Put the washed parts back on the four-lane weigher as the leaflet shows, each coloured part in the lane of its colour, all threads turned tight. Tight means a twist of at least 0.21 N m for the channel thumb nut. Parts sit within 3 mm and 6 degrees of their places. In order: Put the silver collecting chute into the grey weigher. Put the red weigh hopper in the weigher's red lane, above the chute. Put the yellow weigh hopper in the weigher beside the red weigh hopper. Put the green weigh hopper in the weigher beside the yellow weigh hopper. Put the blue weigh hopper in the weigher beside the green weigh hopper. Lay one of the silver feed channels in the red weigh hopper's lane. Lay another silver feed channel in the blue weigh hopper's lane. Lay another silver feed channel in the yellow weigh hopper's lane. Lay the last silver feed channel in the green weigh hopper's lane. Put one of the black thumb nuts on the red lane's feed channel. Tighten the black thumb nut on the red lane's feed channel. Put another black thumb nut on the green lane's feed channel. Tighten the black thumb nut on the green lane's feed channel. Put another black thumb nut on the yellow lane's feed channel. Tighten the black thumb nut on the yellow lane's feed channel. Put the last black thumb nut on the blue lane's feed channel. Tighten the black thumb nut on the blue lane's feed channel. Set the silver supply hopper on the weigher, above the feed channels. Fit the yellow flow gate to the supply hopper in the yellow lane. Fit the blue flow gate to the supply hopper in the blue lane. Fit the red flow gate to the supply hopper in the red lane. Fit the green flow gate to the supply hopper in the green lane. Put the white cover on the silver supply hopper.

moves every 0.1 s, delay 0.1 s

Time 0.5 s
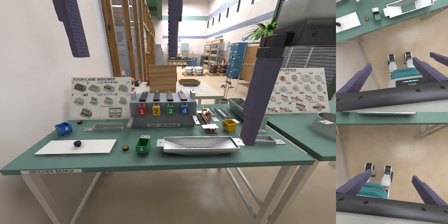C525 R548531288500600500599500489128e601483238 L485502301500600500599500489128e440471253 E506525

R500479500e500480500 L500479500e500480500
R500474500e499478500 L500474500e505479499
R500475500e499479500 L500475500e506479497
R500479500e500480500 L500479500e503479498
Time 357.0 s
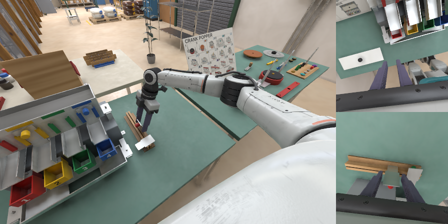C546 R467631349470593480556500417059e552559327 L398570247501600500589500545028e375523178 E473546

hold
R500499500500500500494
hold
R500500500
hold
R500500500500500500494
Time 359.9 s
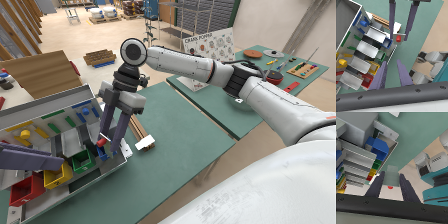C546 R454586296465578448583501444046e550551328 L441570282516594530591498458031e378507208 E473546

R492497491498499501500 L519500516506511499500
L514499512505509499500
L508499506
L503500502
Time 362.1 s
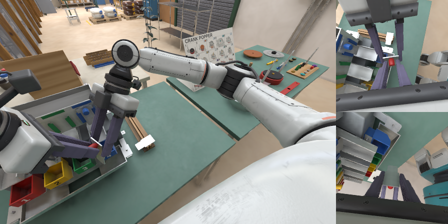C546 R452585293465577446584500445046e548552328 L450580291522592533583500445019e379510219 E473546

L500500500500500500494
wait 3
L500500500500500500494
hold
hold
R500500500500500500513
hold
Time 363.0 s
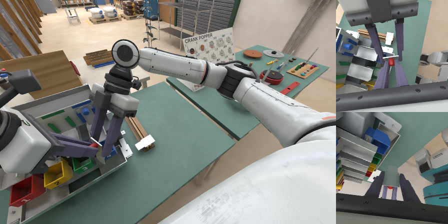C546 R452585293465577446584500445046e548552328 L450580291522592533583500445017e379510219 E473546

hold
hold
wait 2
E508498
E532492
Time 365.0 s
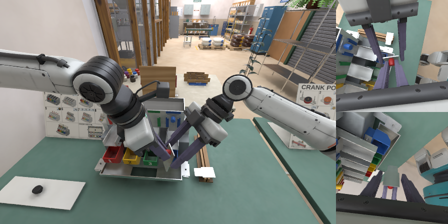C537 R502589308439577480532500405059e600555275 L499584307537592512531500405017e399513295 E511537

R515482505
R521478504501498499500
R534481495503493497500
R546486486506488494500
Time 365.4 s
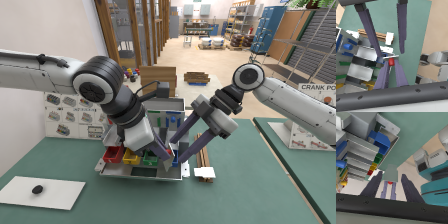C537 R510580310440578479534501406059e604550274 L499584307537592512531500405017e399513295 E511537

R553492478509483492500e524486483
R555495474510481491500e525486480 L500499500
R556497473510480490500e525488478 L500493500
R557498473510480490500e524490475 L498485501
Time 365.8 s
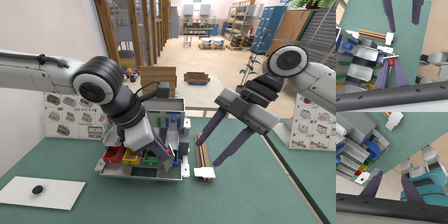C537 R533577300455587478556508418059e615545265 L499583307537592512531500405017e399514294 E511537

R558498473510480490500e526485470 L492477505501495499500
R557497474510480490500 L483474512502488499500
R557498474510480490500e525479460 L469479521504480498500
R557496475510480490500e524481456 L457482530506472496500
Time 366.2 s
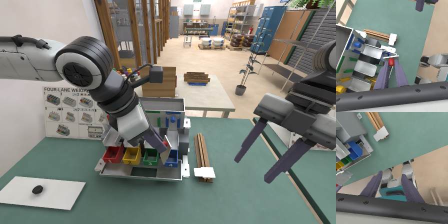C537 R558576289474595482579510440059e626538249 L493573311537591519543502410017e392511288 E511537

R556496475510481490500e521485452 L450486533506468495500
R555496476509481490500 L448485533506467496500
R550497479508483491500 L448486534506467496500
R543497482507485492500 L448485534506467496500
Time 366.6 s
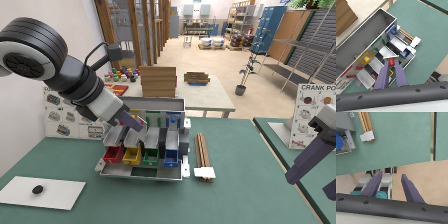C537 R582574278492599493594505466059e635535228 L472567326529586543580504440017e379517276 E511537

R532498487506489494500 L448486533506468496500
R521499491504493495500 L451487531506470496500e493506489
R511499495501496497500 L462492528504476497500e497502495
L474496526503483499500e500499501
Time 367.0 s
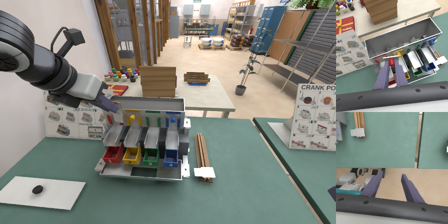C537 R595573273500600500598500480059e636536218 L450561339511580559598500481017e375520271 E511537

L487502521502491500500e503499505
L497504515e503499505
L501503508
hold
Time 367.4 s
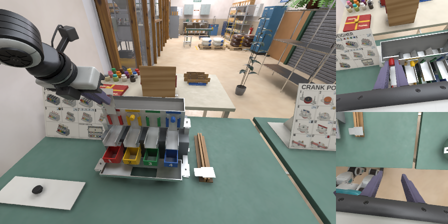C537 R595573273501600500598499481059e636536218 L446562347504579561600500493017e376520273 E511537

hold
hold
L500501501
L501502502
L501503502
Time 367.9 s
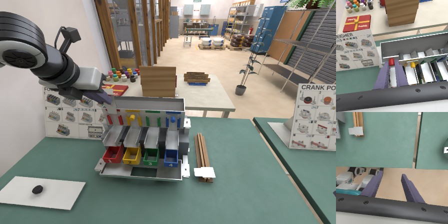C537 R595573273501600500598499481059e636536218 L446562348504579561600500493017e376520273 E511537

L500504501
L500505500
L500507499
L500510500
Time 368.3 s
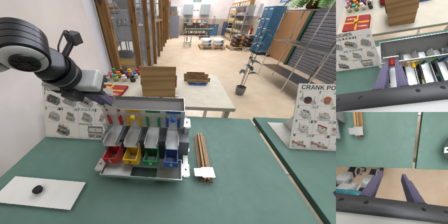C537 R595573273501600500598499481059e636536218 L446564348505579561600500492017e376521273 E511537

L500513500
L500514500
L500513500
L500510500
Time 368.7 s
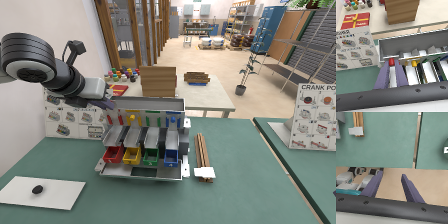C537 R595573273501600500598499481059e636536218 L446570348504579562600500492017e376523274 E511537

L500508500
L500507500
L500507500
L500508500
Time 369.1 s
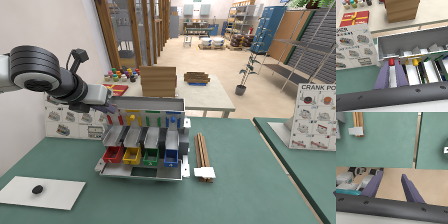C537 R595573273501600500598499481059e636536218 L446574348505579561600500492017e375524274 E511537

L500510499
L500512499
L500513500
L500512500
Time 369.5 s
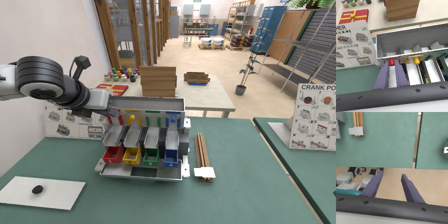C537 R595573273501600500598499481059e636536218 L446578348504579561600500493017e375525274 E511537

L500510500
L500507500e501498500
L500505500
hold
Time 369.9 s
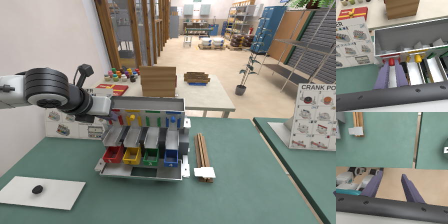C537 R595573273501600500598499481059e636536218 L446582348504579562600500492017e375525274 E511537

hold
L500500500499500500511
hold
hold
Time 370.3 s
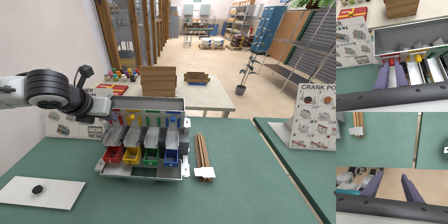C537 R595573273501600500598499481059e636536218 L446582348505579561600500492018e375525274 E511537

hold
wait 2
R499493501500499500494 L500494500
R497489503500498500500 L499487498
R490499509501491500500 L496485491496500500500
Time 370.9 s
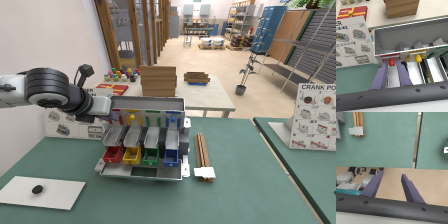C537 R595571273501600500598499482059e636535220 L446581348504579561600500492028e375525274 E511537

R481514516500484500500 L492487480491501501500
R473526523500477500497 L488491465484503502500
R468533527500473501500e493505532 L484496453479504503500
R466537529500471501500 L480497445476504504500
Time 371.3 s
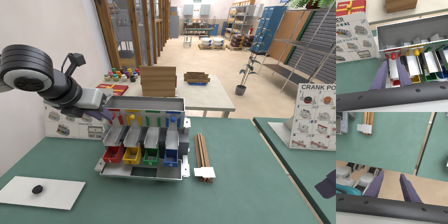C537 R586579281501600500600499509050e634536232 L442576336504589546599501489028e373525269 E511537

R465538530501470501500 L479497443475504504500
R465539530501470501500 L481497448476504503500
R465538530501470501500 L484497456479504503500
R465538531501470500500 L488497467484502502500
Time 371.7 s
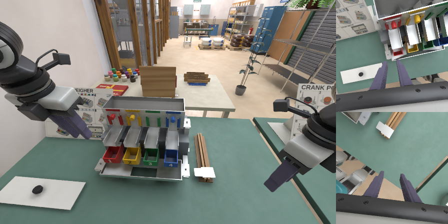C537 R570595294500600499586501551050e626543249 L434574314502599514599501483028e371527266 E511537

R465538531501470500500 L492498477489501502500
R464538530501470501500e473515533 L496500488
R464538530501470501500e471514531
R465538531501470501500 L499500500499500500500e500496498
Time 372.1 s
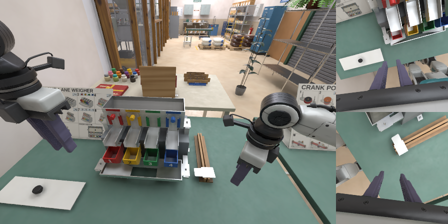C537 R555612307499600499554501584050e614550265 L431574305500600501598500481028e370527265 E511537

R466537530501471501500 Le501495499
R469534527501474501500
R474529524501477501500
R481522518501483501500
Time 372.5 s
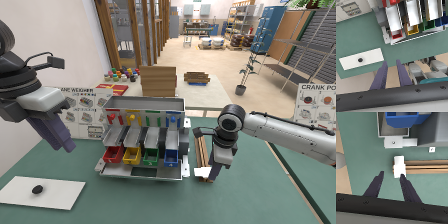C537 R541627319499600498516502599050e599557275 L430573305500600500598500481028e370526265 E511537

R487514512502489500500
R494507507502494500500
hold
hold
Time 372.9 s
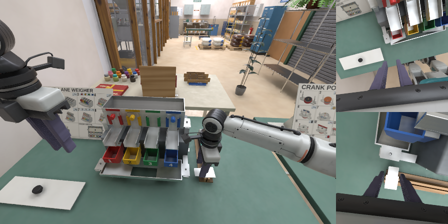C537 R536633323499600499501501600050e595558277 L430573305500600500598500481028e370526265 E511537

R500500500
R500501500
R500507500
R500513500
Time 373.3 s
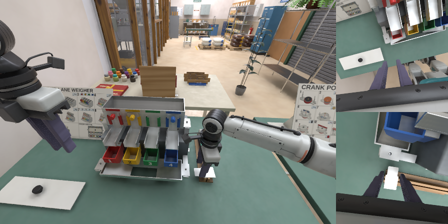C537 R536633323499600499501501600050e595559277 L430573305500600500598500481028e370526265 E511537

R500516501501501500500
R501516501
R501514501
R500511501
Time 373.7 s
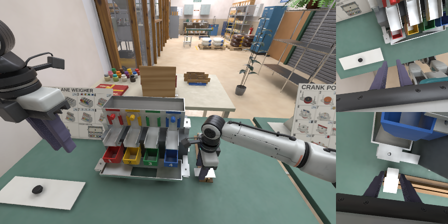C537 R536640323499600500502500600050e594562276 L430573305500600500598500481028e370526265 E511537

R500506500
R500502500
hold
hold
R500500500500500500494
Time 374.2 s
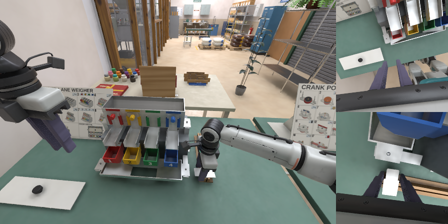C537 R536642324499600500502500600050e594563276 L430573305500600500598500481028e370526265 E511537

hold
hold
hold
R500500500500500500494
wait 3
R500500500500500500510
R500500500500500500504
hold
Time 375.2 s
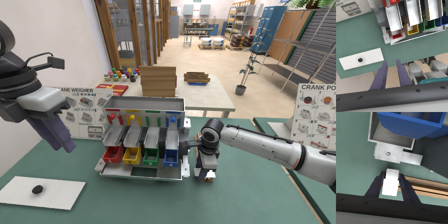C537 R536642324499600500502500600046e594563276 L430573305500600500598500481028e370526265 E511537

hold
hold
hold
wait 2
R500494500
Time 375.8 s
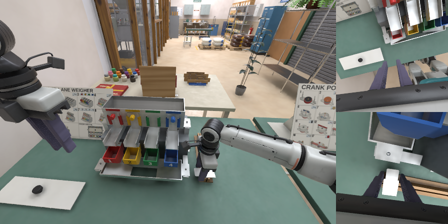C537 R536642324499600500502500600050e594563276 L430573305500600500598500481028e370526265 E511537

R500487500
R500481500
R500480500
R500482500
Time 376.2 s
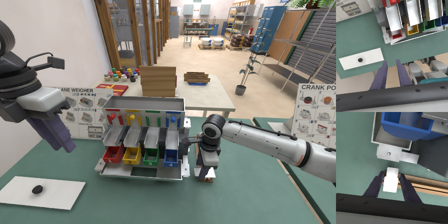C537 R536635324499600500502500600050e595560277 L430573305500600500598500481028e370526265 E511537

R500487499
R500493500
hold
hold
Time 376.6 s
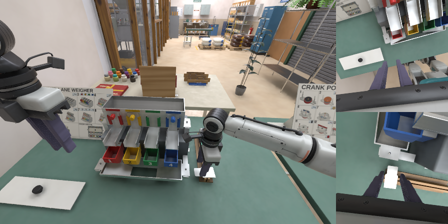C537 R536631323499600500502500600050e596558277 L430573305500600500598500481028e370526265 E511537

R500507500e499499501
R500514500
R500519501
R500520500
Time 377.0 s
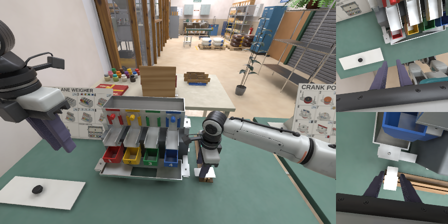C537 R536637324499600500502500600050e595560277 L430573305500600500598500481028e370526265 E511537

R500517500
R500512500
R500506500
R500502500
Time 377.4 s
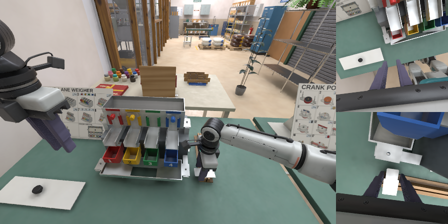C537 R536642324499600500502500600050e594562276 L430573305500600500598500481028e370526265 E511537

hold
hold
R500500500500500500494
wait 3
R500500500500500500494
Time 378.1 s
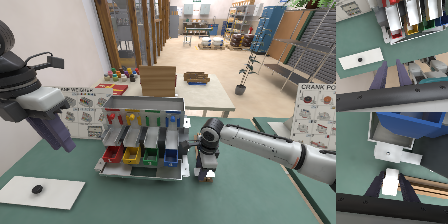C537 R536642324499600500502500600046e594562276 L430573305500600500598500481028e370526265 E511537

hold
hold
hold
R500500500500500500510
R500500500500500500504
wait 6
R500494500
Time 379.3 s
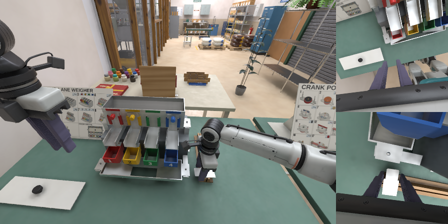C537 R536642324499600500502500600050e594562276 L430573305500600500598500481028e370526265 E511537

R500487500
R500482501
R500480500
R500482500
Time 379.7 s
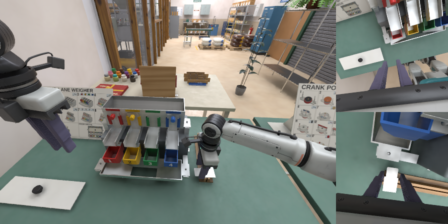C537 R536635324499600500502500600050e595559277 L430573305500600500598500481028e370526265 E511537

R500486500
R500493500
R500498500
hold
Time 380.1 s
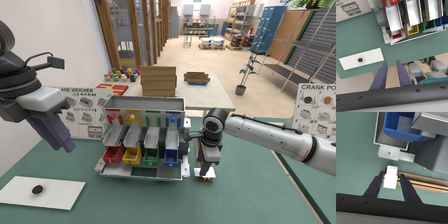C537 R536631324499600500502500600050e596558277 L430573305500600500598500481028e370526265 E511537

hold
R498505500500500505500
R496511500500500510500
R495518500500500512500 L501500500
R496521500501500510500
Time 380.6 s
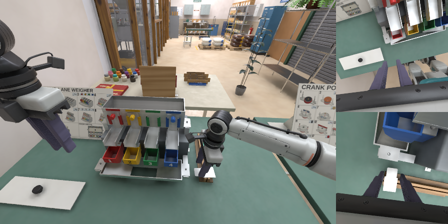C537 R535636324487599500502500600050e599562274 L430573305500600500598500481028e370526265 E511537

R498518500501500506500
R499513500
R499507500
hold
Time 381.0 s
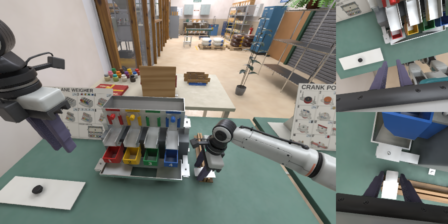C537 R534642324482598501502500600050e600566272 L431573305500600500598500481028e370526265 E511537

R500500500
hold
R500500500500500500494
hold
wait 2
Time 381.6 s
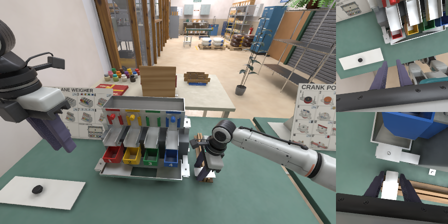C537 R534642324482598501502499600044e600566272 L431573305500600500598500481028e370526265 E511537

R500500500500500500494
hold
R500500500500500500494
hold
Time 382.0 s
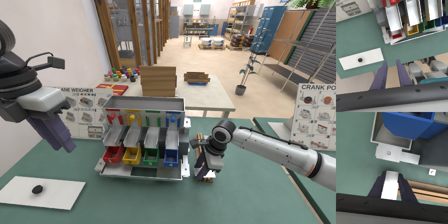C537 R534642324482598501502499600036e600566272 L431573305500600500598500481028e370526265 E511537

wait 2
R500493500499500500494 L500500500500500500503
R500485500e503489502
R500476500
R500468500500500500500
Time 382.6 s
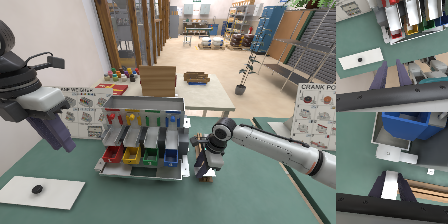C537 R534637324482598500502500600036e601562272 L431573305500600500598500481028e370526265 E511537

R500457500
R500449499499502499500
R498445498497510495500
R496448496495519492500
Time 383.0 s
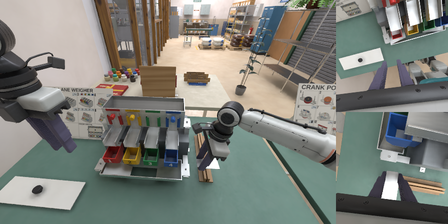C537 R534618324483599500505501600036e601553275 L431573305500600500598500481031e370526265 E511537

R494463494494526488500e477472518
R493479493493531486500e470478519
R492488493492533485500e467485517
R492490492491534486500e467482515
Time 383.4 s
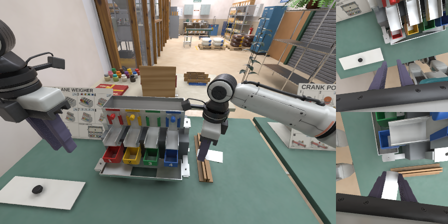C537 R531604321501600494545505589036e590543282 L431573305500600500598500481031e370525265 E511537

R491491491490534487500e468476512 Le500501500
R490490491490533489500e470478509
R489490490488533491500e471492508
R488490490486534493500
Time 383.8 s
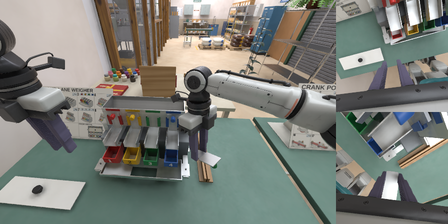C537 R527599317511596475584504555036e576536287 L431573305500600500598500481031e370526265 E511537

R487490489484534495500
R486489490484533497500 L502500500500501500500
R484490490484533498500 L509498500501505499500
R484490491484533500500 L519495500502509498500
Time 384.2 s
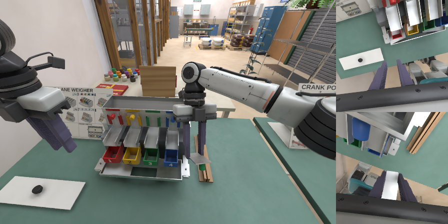C537 R521594312498587450600505505036e570539288 L431573305500600501598500479031e371525266 E511537

R483489492484533502500 L532492500503515497500
R483488493485533504500e524511495 L543490501504521497500
R482488494486533507500 L552489500505525496500
R481487496487534510500 L557487500505527495500e524472523
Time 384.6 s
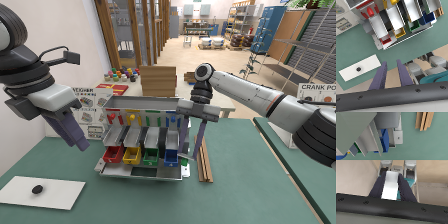C537 R513589309467573440590504456036e579544286 L447569306505600505589498455031e378516274 E511537

R481487497487534512500 L559486500505529494500
R482487498488533512500 L559486500506529494500
R484489500489530511500 L556487500505527494500
R487490501491526510500 L551487500505524495500e529485519
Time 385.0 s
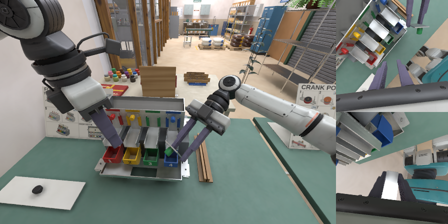C537 R505584308429554454556504417036e599554276 L472564305515598509562498422031e391507284 E511537

R491493500493519507500 L542490500504520496500e525487514
R494495500496513505500 L532492499503516496500
R496497500498506503500 L523494500502512497500
R499499500499502501500 L517496500502508498500
